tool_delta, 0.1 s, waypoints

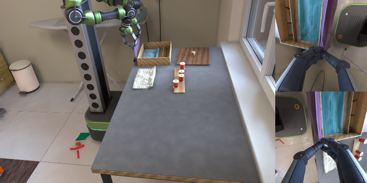R -99 591 1468, 28 96 -4, 95 -28 -14, 0, tips 0 -5 147, 12 7 148, -12 5 147. L -67 592 1674, 28 96 -4, -95 28 14, 0, tips 0 7 147, 12 -6 148, -12 -5 147. Base. Camera 729, -6 55 83, 99 11 0

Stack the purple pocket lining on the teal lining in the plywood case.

R494541532499500500500t500524485i500480490m500482491 L506456532500500500500t500475486i500520490m500518491 B500500500
